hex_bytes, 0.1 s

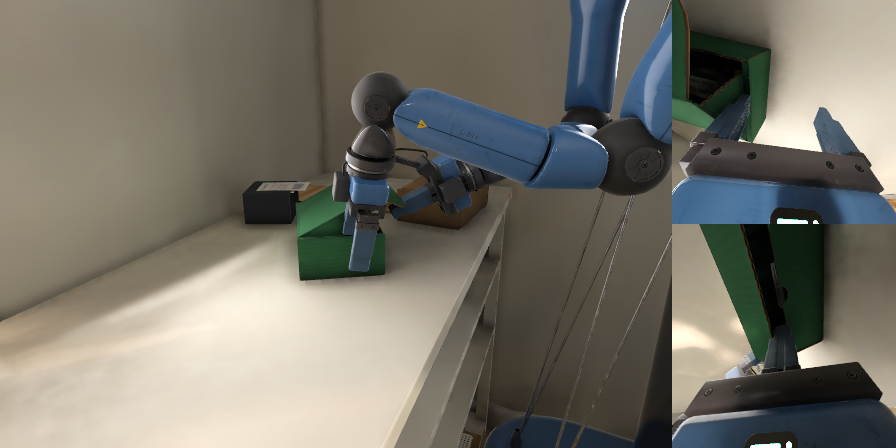R 102 246 793, -90 42 -9, 42 91 5, 0. L 22 263 673, -15 97 19, 7 20 -98, 91. Base. Camera 342, -1 32 95, 100 3 0

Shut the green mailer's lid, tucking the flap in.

80076B7E3800800800FF980080080080080080009F800800800
